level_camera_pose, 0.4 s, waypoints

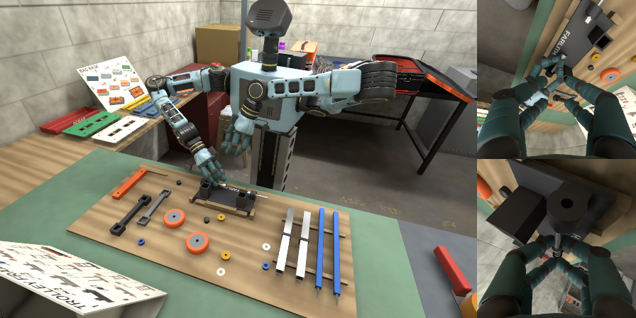R -59 577 660, 58 62 -53, 25 48 84, 2, tips 19 -8 131, 19 10 132, -19 5 130, -19 -6 130. L -12 439 673, -38 92 -8, 20 0 -98, 23, tips 19 20 131, 19 -20 131, -19 -20 131, -19 20 131. Base. Camera 652, 1 58 81, 100 -3 0
R485644415558562447525548584002t500500500i500500500m500500500r500500500 L497610418462592492520500402023t500500500i500500500m500500500r500500500 B500500500

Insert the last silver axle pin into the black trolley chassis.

R486646415558562447525548584000t500509496i500484493m500490495r500510495 L497610418462592492520500402022t500499500i500501500m500501500r500499500
